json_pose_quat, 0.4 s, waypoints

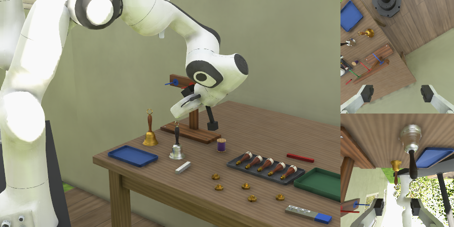R 565 -141 147, -45 60 -67, -80 -60 0, 45. L 558 162 349, 0 0 -100, 0 100 0, 80. Camera 82 -1796 747, 24 91 -33, 97 -26 -2
{"right": {"position": [0.565, -0.141, 0.147], "rotation": [0.182, -0.817, 0.408, 0.365], "gripper": 0.045}, "left": {"position": [0.558, 0.162, 0.349], "rotation": [0.000, 0.000, -1.000, 0.000], "gripper": 0.080}}

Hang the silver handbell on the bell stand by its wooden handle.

{"right": {"position": [0.556, -0.187, 0.129], "rotation": [0.215, -0.781, 0.473, 0.346]}}
